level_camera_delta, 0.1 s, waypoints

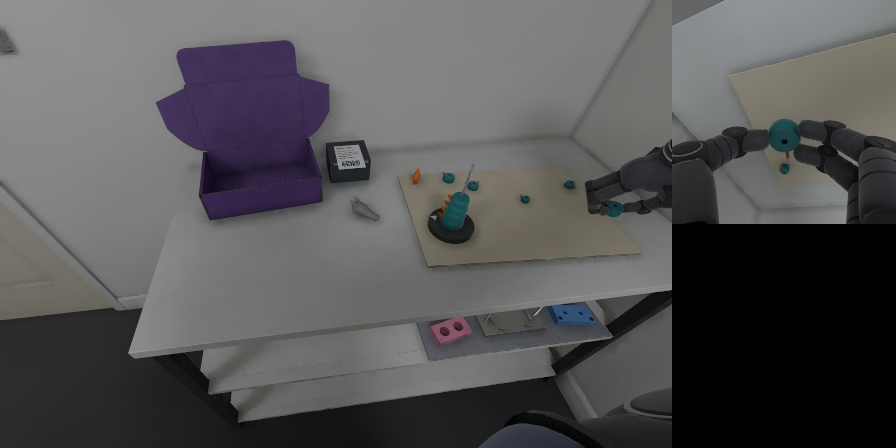R 638 501 521, 11 96 26, -97 5 23, 27, tips 0 -27 159, 15 24 161, -15 22 160. Base. Camera 594, 0 73 69, 100 1 0

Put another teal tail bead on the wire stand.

R398451511500461489485t500505498i500495498m500496498 B500500500
